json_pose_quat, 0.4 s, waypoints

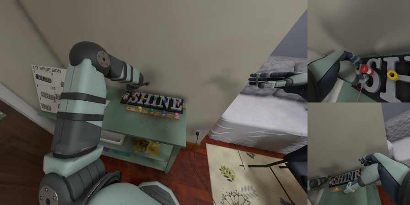R 487 -124 385, -1 95 -31, 96 -8 -26, 81, tips 13 -10 103, 18 89 104, 3 90 105, -11 90 102. L 568 418 75, 14 6 -99, -49 -86 -12, 36, tips 12 -15 104, 20 -63 105, 5 -64 106, -8 -34 56. Base. Camera 127 36 557, 62 31 -72, 44 -90 0
{"right": {"position": [0.487, -0.124, 0.385], "rotation": [0.471, -0.644, -0.490, -0.353], "gripper": 0.081, "thumb": [0.013, -0.010, 0.103], "index": [0.018, 0.089, 0.104], "middle": [0.003, 0.090, 0.105], "ring": [-0.011, 0.090, 0.102]}, "left": {"position": [0.568, 0.418, 0.075], "rotation": [0.048, -0.963, 0.256, -0.062], "gripper": 0.036, "thumb": [0.012, -0.015, 0.104], "index": [0.020, -0.063, 0.105], "middle": [0.005, -0.064, 0.106], "ring": [-0.008, -0.034, 0.056]}, "base": [0.000, 0.000, 0.000]}

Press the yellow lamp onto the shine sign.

{"right": {"position": [0.487, -0.125, 0.385], "rotation": [0.471, -0.643, -0.489, -0.353]}, "left": {"position": [0.481, 0.316, 0.076], "rotation": [0.002, -0.939, 0.343, 0.000], "middle": [0.005, -0.064, 0.105], "ring": [-0.008, -0.034, 0.055]}}
